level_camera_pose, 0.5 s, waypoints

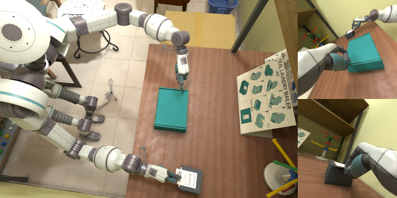R 113 1037 20, 80 57 -17, 49 -79 -38, 0, tips 22 47 152, 25 68 156, 8 54 86. L 167 985 594, 3 99 -14, -24 14 96, 0, tips 44 -96 117, 40 -136 150, 8 -50 81. Base. Camera 1881, -3 91 42, 100 3 0
R528759255580557483549421462000t500500500i500500500m500500500 L542746399503599486476514596000t500500500i500500500m500500500 B500500500

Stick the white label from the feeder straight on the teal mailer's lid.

R529749255580558483549421462000t501507498i502488497m501501493 Lm500500501 B499500500
